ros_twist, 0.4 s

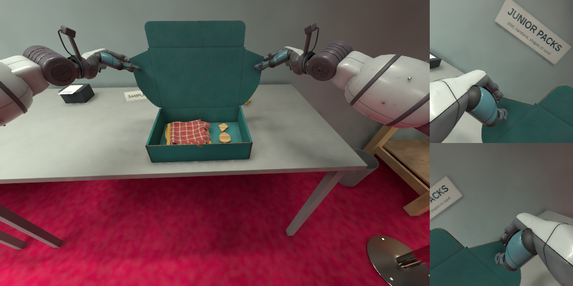R 929 -246 275, 44 80 -41, 88 -47 2, 11, tips 22 42 153, 30 73 154, 6 74 154. L 948 240 275, 37 -83 -41, -92 -39 -3, 7, tips 22 -45 152, 30 -72 154, 6 -74 154. Base. Head -5 42. Camera 247 -7 491, 74 -7 -67, -9 -100 0

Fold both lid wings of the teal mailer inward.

right_twist: {linear: {x: -0.001, y: -0.002, z: 0.000}, angular: {x: 0.00, y: 0.00, z: -0.08}}
right_gripper: {position: 0.000}
right_thumb: {thumb_x: 0.001, thumb_y: 0.010, thumb_z: -0.003}
right_index: {index_x: 0.000, index_y: -0.009, index_z: -0.002}
right_middle: {middle_x: 0.000, middle_y: -0.005, middle_z: -0.001}
left_twist: {linear: {x: -0.003, y: 0.002, z: 0.000}, angular: {x: 0.00, y: 0.00, z: 0.08}}
left_gripper: {position: 0.005}
left_thumb: {thumb_x: 0.000, thumb_y: -0.008, thumb_z: -0.003}
left_index: {index_x: -0.001, index_y: 0.004, index_z: -0.002}
left_middle: {middle_x: 0.000, middle_y: 0.004, middle_z: 0.001}
cmd_vel: {linear: {x: 0.000, y: 0.000}, angular: {z: 0.000}}
head: {pan: 0.00, tilt: 0.00}
